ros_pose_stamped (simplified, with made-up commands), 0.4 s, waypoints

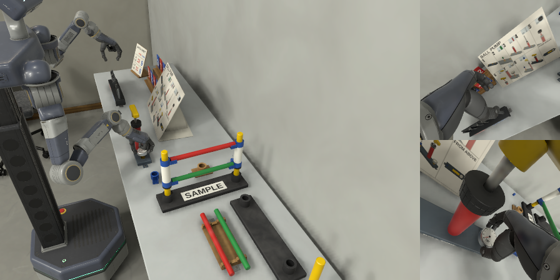R 407 -136 63, 0 -1 -100, 99 -12 0, 47, tips 15 15 124, 24 77 125, 6 77 125, -10 43 56, -22 41 51. L 379 358 344, -1 0 -100, -100 1 1, 46, tips 15 -16 124, 23 -77 126, 7 -77 125, -10 -40 66, -21 -39 59. Base. Camera 233 -1374 1012, 32 74 -59, 93 -38 2
right_pose: {position: {x: 0.4074, y: -0.1359, z: 0.0628}, orientation: {x: 0.747, y: 0.665, z: -0.004, w: 0.001}}
right_gripper: {position: 0.0471}
right_thumb: {thumb_x: 0.0150, thumb_y: 0.0148, thumb_z: 0.1243}
right_index: {index_x: 0.0243, index_y: 0.0766, index_z: 0.1254}
right_middle: {middle_x: 0.0062, middle_y: 0.0772, middle_z: 0.1253}
right_ring: {ring_x: -0.0097, ring_y: 0.0427, ring_z: 0.0555}
right_little: {little_x: -0.0217, little_y: 0.0414, little_z: 0.0512}
left_pose: {position: {x: 0.3794, y: 0.3581, z: 0.3436}, orientation: {x: 0.705, y: -0.709, z: -0.004, w: 0.005}}
left_gripper: {position: 0.0462}
left_thumb: {thumb_x: 0.0150, thumb_y: -0.0162, thumb_z: 0.1243}
left_index: {index_x: 0.0231, index_y: -0.0772, index_z: 0.1257}
left_middle: {middle_x: 0.0068, middle_y: -0.0775, middle_z: 0.1252}
left_ring: {ring_x: -0.0098, ring_y: -0.0402, ring_z: 0.0656}
left_little: {little_x: -0.0211, little_y: -0.0395, little_z: 0.0594}
base: {forward: 0.0000, left: 0.0000, turn_left: 0.000}

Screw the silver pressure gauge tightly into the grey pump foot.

right_pose: {position: {x: 0.4074, y: -0.1374, z: 0.0758}, orientation: {x: 0.578, y: 0.816, z: 0.008, w: -0.006}}
right_gripper: {position: 0.0561}
right_thumb: {thumb_x: 0.0149, thumb_y: 0.0107, thumb_z: 0.1243}
right_index: {index_x: 0.0243, index_y: 0.0821, index_z: 0.1253}
right_middle: {middle_x: 0.0062, middle_y: 0.0807, middle_z: 0.1253}
right_ring: {ring_x: -0.0097, ring_y: 0.0407, ring_z: 0.0600}
right_little: {little_x: -0.0212, little_y: 0.0392, little_z: 0.0550}
left_pose: {position: {x: 0.3792, y: 0.3568, z: 0.3442}, orientation: {x: 0.705, y: -0.709, z: -0.004, w: 0.004}}
left_thumb: {thumb_x: 0.0152, thumb_y: -0.0154, thumb_z: 0.1243}
left_index: {index_x: 0.0231, index_y: -0.0780, index_z: 0.1257}
left_middle: {middle_x: 0.0067, middle_y: -0.0776, middle_z: 0.1251}
left_ring: {ring_x: -0.0099, ring_y: -0.0402, ring_z: 0.0657}
left_little: {little_x: -0.0216, little_y: -0.0395, little_z: 0.0587}
base: {forward: 0.0001, left: -0.0002, turn_left: 0.000}
